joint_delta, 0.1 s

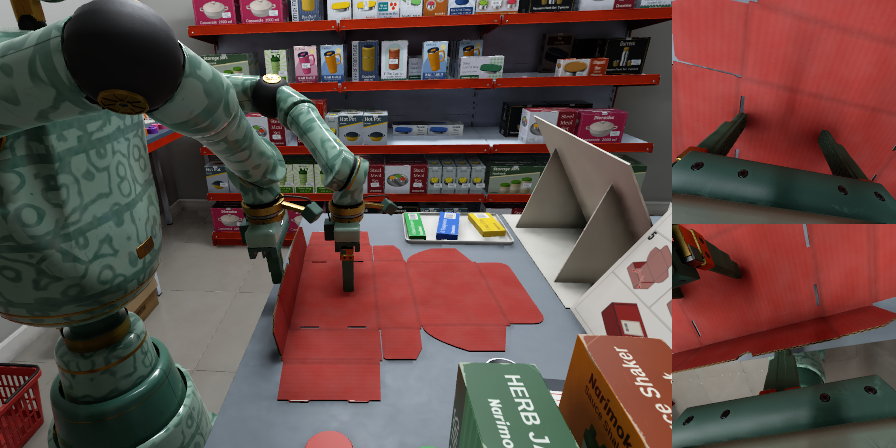R joints 112 15 -128 109 -105 58 -104, 413 -54 918, 6 7 -100, -2 -100 -7, 0. L joints 91 8 -113 66 117 -78 80, 537 50 865, 1 0 -100, 1 -100 0, 100. Torso joints 348. Base. Camera 561 -675 1301, -6 91 -41, 100 5 -3

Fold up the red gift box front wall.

R471543510426576490361501 L489498499492494506489501
